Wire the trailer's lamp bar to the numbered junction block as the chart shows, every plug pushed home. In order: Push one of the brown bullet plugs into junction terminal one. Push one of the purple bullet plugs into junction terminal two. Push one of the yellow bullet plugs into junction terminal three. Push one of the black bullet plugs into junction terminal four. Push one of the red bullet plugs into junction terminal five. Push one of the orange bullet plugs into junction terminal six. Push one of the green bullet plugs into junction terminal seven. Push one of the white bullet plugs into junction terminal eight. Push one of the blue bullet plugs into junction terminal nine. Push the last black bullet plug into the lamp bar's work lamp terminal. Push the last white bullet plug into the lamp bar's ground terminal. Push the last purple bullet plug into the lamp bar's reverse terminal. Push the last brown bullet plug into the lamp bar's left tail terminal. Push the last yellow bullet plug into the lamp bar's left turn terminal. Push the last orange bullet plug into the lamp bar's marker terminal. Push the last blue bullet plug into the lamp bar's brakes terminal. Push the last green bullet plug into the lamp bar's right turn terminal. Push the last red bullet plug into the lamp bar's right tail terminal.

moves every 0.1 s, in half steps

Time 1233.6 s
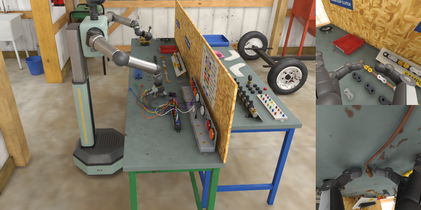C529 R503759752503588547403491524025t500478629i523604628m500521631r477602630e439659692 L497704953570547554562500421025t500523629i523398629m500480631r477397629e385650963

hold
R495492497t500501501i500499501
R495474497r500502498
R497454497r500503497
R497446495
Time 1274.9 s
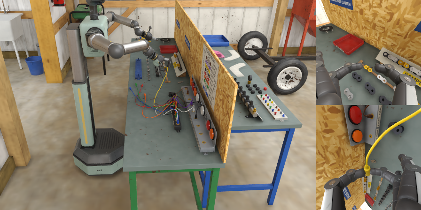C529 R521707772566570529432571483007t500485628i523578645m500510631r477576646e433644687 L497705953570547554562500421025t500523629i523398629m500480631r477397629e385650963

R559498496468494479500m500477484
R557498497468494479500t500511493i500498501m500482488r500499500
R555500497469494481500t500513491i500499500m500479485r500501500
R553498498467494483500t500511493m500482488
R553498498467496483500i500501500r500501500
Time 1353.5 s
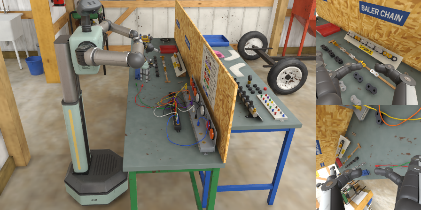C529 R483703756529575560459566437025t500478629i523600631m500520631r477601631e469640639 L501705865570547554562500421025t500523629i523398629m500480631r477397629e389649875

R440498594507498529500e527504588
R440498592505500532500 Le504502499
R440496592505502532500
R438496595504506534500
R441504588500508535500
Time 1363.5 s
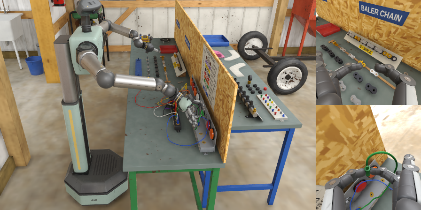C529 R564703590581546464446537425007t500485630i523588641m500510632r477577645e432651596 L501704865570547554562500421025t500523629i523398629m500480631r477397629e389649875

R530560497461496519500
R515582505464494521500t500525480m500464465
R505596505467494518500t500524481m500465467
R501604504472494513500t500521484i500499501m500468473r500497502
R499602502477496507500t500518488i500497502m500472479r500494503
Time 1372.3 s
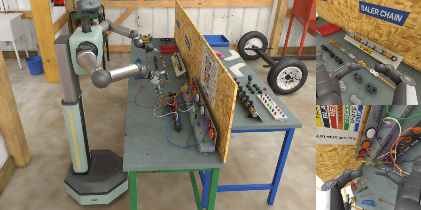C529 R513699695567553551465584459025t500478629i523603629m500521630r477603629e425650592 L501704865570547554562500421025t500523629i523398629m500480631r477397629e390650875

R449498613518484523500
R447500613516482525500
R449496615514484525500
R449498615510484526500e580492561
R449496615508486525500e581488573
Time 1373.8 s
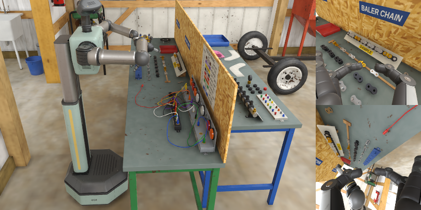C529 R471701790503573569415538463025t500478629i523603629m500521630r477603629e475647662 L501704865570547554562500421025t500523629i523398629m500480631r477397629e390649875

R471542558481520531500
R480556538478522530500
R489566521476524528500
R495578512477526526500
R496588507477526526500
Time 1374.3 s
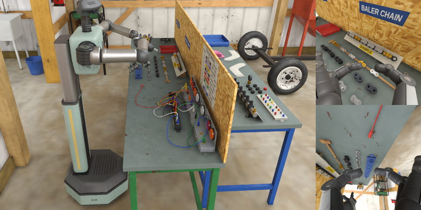C529 R468720798494585552402506479025t500478629i523603629m500521630r477603629e474651685 L501705865570547554562500421025t500523629i523398629m500480631r477397629e390649875

R496596501483524523500
R496602499488522519500
R497594497495516514500
R497574497500510508500
R499542496
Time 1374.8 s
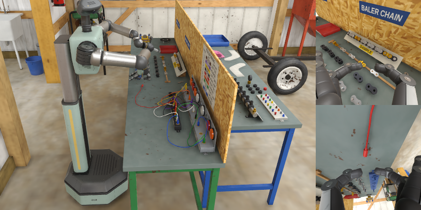C529 R467744798488588546401490494025t500478629i523603629m500521630r477603629e470665692 L501705865570547554561500421025t500523629i523398629m500480631r477397629e390649875

hold
hold
hold
hold
R499498496
R499496494
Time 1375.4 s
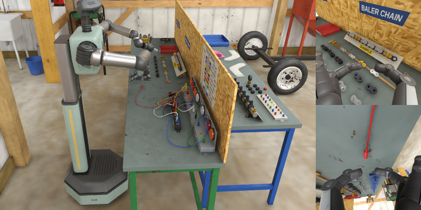C529 R467744798489588547401490494025t500478629i523603629m500521630r477603629e470666692 L501705865570547554562500421025t500523629i523398629m500480631r477397629e390649875

R499496496
hold
hold
hold
R495520497500514500500
R491542498500526500500
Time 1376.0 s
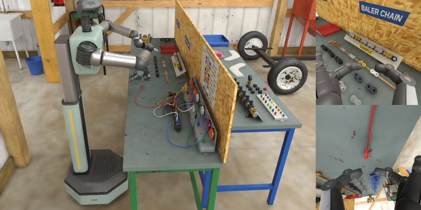C529 R467746798491588547400490498025t500478629i523603629m500521630r477603629e470668691 L501705865570547554561500421025t500523629i523398629m500480631r477397629e390649875

R490552500500528500500
R494550499500526498500
R496546499501516498500
R497534497
R499518496500502500500
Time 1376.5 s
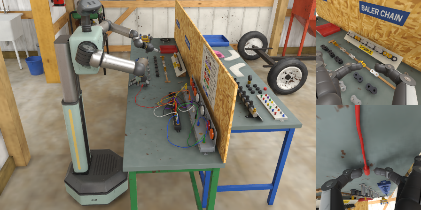C529 R466759799499588548402491516025t500478629i523603629m500521630r477603629e467677691 L501705865570547554561500421025t500523629i523398629m500480631r477397629e390649875

hold
hold
R498502500t500500501m500498500
R499504502t500503501m500495500
R497504505
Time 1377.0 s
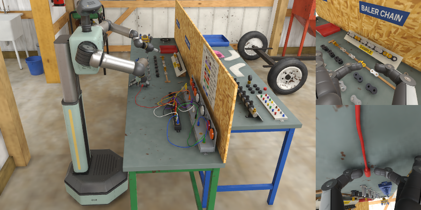C529 R467759799500588548402491517022t500480627i523603629m500519631r477603629e466677692 L501704865570547554561500421025t500523629i523398629m500480631r477397629e390649875

R497504505t500503501m500495500
Rm500495500
Rt500502502m500495500
Rm500495500
Rt500502502m500495500
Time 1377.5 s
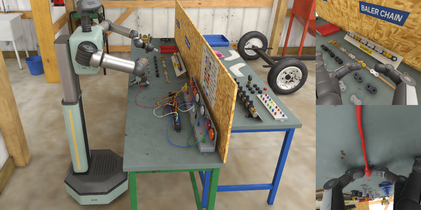C529 R467759800500588548402491517011t500483627i523603629m500512631r477603629e466677693 L501705865570547554561500421025t500523629i523398629m500480631r477397629e390649875

R494500501t500501500i500499501m500494497
R494494501t500511494i500495504m500481486r500497502
R496486501t500518487i500494505m500471474r500494505
R498476499t500520486i500494505m500471474r500492507
R497466497t500519488i500494505m500472478r500492506e508478500
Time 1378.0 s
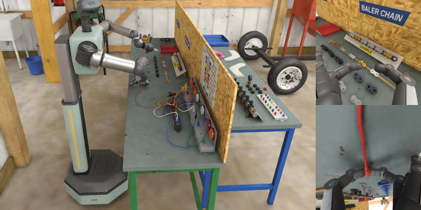C529 R467757800500588547402491517008t500484628i523598633m500510630r477595636e467676693 L501705866570547554562500421025t500523629i523398629m500480631r477397629e390649875

R497458497t500515491i500494505m500476483r500492506
R500452498t500512493i500493505m500480487r500493505
R500452498t500511494i500493504m500482488
R498466499i500494504r500499501
Ri500494504r500501499
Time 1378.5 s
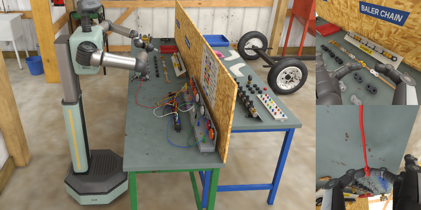C529 R467746800500588548402490517008t500485628i523588640m500510631r477587641e469670692 L501705865570547554561500421025t500523629i523398629m500480631r477397629e390650875

Ri500493504
Ri500497502r500501499
Rr500498501
Ri500500499r500496502
Ri500501499
R498500499t500511493i500500499r500496502
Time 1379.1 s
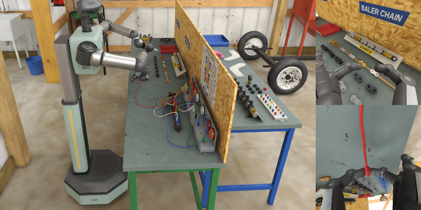C529 R467746800499588548402490517008t500485628i523583643m500510631r477584642e469670692 L501705865570547554561500421025t500523629i523398629m500480631r477397629e390650875

Ri500497501r500496502
hold
Ri500495502r500497501
hold
R500484490m500482489r500498501
R504460472500498498500
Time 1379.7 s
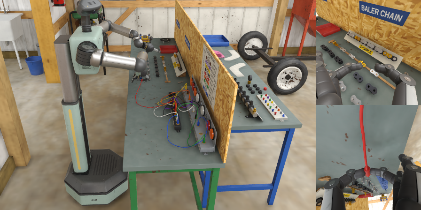C529 R467745799499588548402490517008t500485628i523578645m500510631r477579644e469669692 L501705865570547554561500421025t500523629i523398629m500480631r477397629e390650875

R512438454498498499500
R513422441496498499500
R516418430495496497500t500512492m500481487r500499500
R517426422493496497500t500514491m500477484
R518438411491496498500t500517488m500474480
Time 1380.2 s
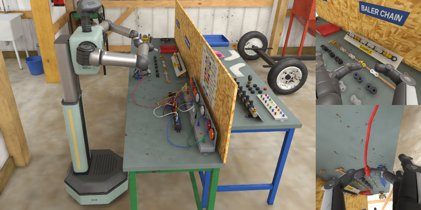C529 R471726783500590544401493514008t500485628i523578645m500510631r477578645e474658678 L501705865570547554561500421025t500523629i523398629m500480631r477397629e390650875

R521452405491494498500t500519487m500472477e508454428
R522464400491494496500t500521485m500469473e502460423
R522470394491494496500t500522482m500467469e498454422
R520476395491494496500e493448419
R520482395488494495500e489458427
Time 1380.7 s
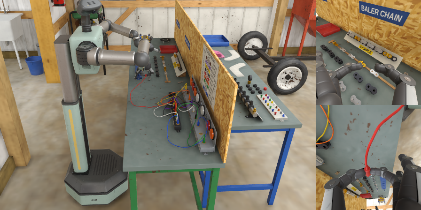C529 R477717756502593537400498509007t500485628i523578645m500510631r477578645e474645656 L501704865570547554562500421025t500523629i523398629m500480631r477397629e390649875

R520486395486492495500t500521484i500499501m500468471r500499500e484454432
R521488396486492495500t500521483e480450433
R520490393486492493500e476460432
R518492395486490493500t500518486i500496501m500471476r500497501e472452441
R520494393484490493500t500515489i500496502m500475481r500495502e471456445
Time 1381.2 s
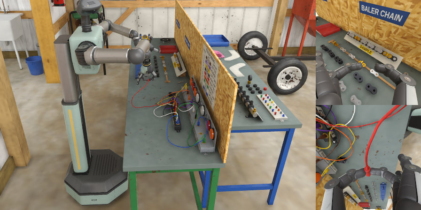C529 R483715727505596526400505501007t500485628i523576646m500510631r477576645e467633637 L501705865570547554562500421025t500523629i523398629m500480631r477397629e389649875

R522492392484490492500t500511492i500496502m500480487r500496502e468458450
R520496393482490492500t500510493i500499500m500482488r500500501e467458454
R520496395482488492500i500501499r500502499e468466458
R518496395481488490500e467466465
R520498395479488491500i500504499r500503499e467468465
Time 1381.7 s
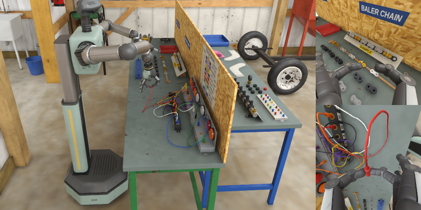C529 R489714698511599511401513489007t500485628i523574646m500510631r477574646e457623623 L501704865570547554561500421025t500523629i523398629m500480631r477397629e389649875

R523498396479488491500t500512492i500503499m500480487e472486470
R526498393477486489500m500481487e470482470
R525498397477486489500e472476478
R527498397477486489500t500514490m500477483e472482476
R531498398476486487500t500516488m500474480
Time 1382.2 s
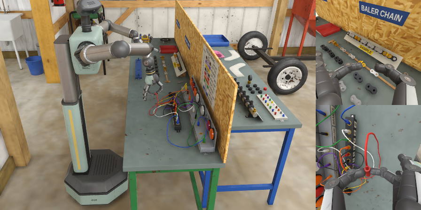C529 R497714669521598493406518473007t500485628i523577645m500510631r477577646e448617615 L501704865570547554561500421025t500523629i523398629m500480631r477397629e389649875

R536498399474484488500t500514490m500477483
R539500403474484488500t500516488m500474480
R541500404474484488500t500518486m500471476
R547500405474484486500t500520484m500469473
R553498410474484486500t500522482m500467469
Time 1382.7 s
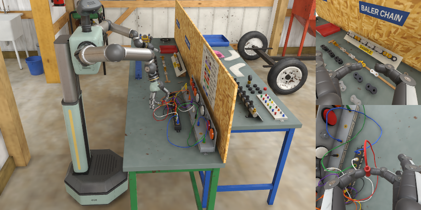C529 R509714642535590475414521454007t500485628i523577645m500510631r477577646e442620607 L501704865570547554561500421025t500523629i523398629m500480631r477397629e389649875

R560500416474484486500
R569500420472482486500e503524493
R577500435472482486500m500466469e509540494
R588500444472482486500e516546500
R593502458474484486500e525544511
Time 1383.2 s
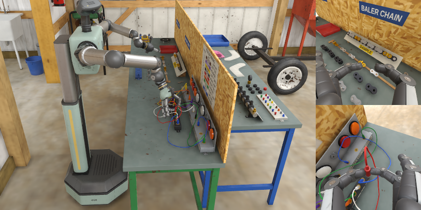C529 R530714622551577461425517436007t500486628i523577645m500510631r477577646e443629605 L501704865570547554562500421025t500523629i523398629m500480631r477397629e389649875

R598502473474484486500e532534523
R602506480474482486500
R603510484474482486500e539534534
R601522484475482483500e539542534
R593542484476482485500e537558534
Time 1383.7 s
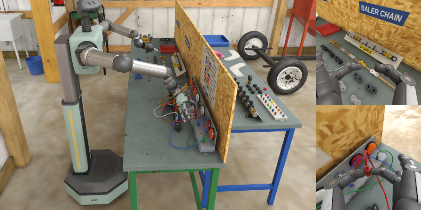C529 R558717614566559453437508422007t500486628i523577645m500510632r477577646e452638612 L501704865570547554562500421025t500523629i523398629m500480631r477397629e389649875

R571564487476482485500e533560537
R540584497480484486500e523570527
R517584502485486489500e513570522
R501570504492492494500e508554517
R497546505t500523484m500465468
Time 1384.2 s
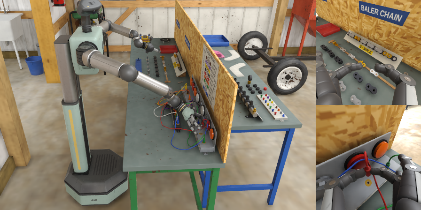C529 R569737612576545452447499415007t500486628i523577645m500510632r477577646e457654619 L501704865570547554561500421025t500523629i523398629m500480631r477397629e389649875

R497518503t500521486i500499500m500467472r500499500
Rt500518488i500496502m500471477r500497501
Rt500514491i500495502m500475482r500496501
R498498500t500512492i500498501m500479485r500498501
Ri500501499r500501500
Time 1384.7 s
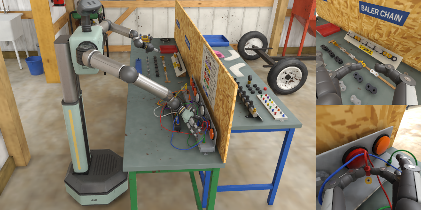C529 R568739612576545453448500415007t500485629i523574647m500510632r477575647e458655619 L501704865570547554562500421025t500523629i523398629m500480631r477397629e389649875

hold
R498500500500500498500i500503499r500502499
R497512503499500496500
R493526506499500496500e502528510
R493530504e502534510
R494528499e502530510
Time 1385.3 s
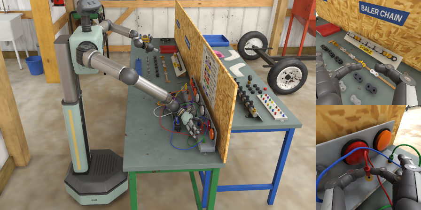C529 R568744613577543452447500415007t500485629i523577646m500510632r477576646e458660621 L501705865570547554562500421025t500523629i523398629m500480631r477397629e389649875

R498518499e505522511
R498512500e502518508
R498506500e501510506
R498506499t500514492i500501499m500477484r500501499
R498506500t500516489m500474480
